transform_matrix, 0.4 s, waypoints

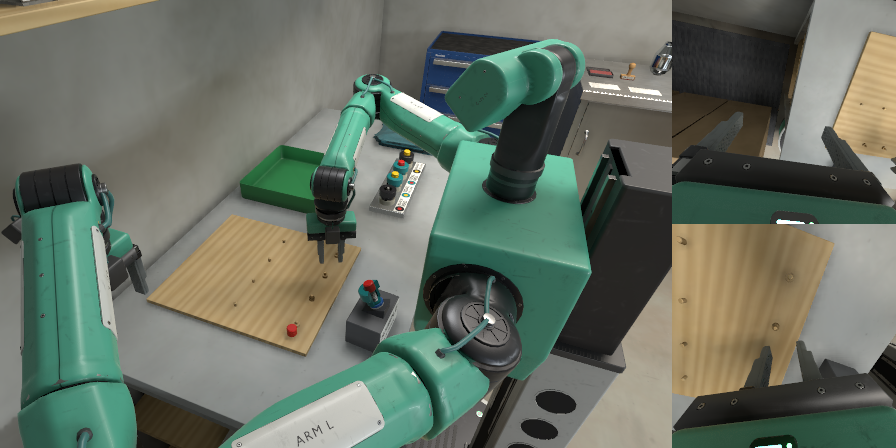R 387 -98 92, -1 -1 -100, -89 -45 1, 34. L 571 341 278, 1 0 -100, 0 -100 0, 110. Camera 118 619 767, 27 -75 -60, -94 -35 2
right matrix: 0.452 -0.892 -0.005 0.387 -0.892 -0.452 -0.010 -0.098 0.006 0.009 -1.000 0.092; gripper: 0.034
left matrix: 1.000 0.000 0.010 0.571 0.000 -1.000 0.001 0.341 0.010 -0.001 -1.000 0.278; gripper: 0.110

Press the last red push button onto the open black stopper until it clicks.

right matrix: 0.170 -0.985 -0.002 0.404 -0.985 -0.170 -0.007 0.052 0.006 0.003 -1.000 0.090
left matrix: 1.000 0.000 0.010 0.571 0.000 -1.000 0.000 0.341 0.010 0.000 -1.000 0.278
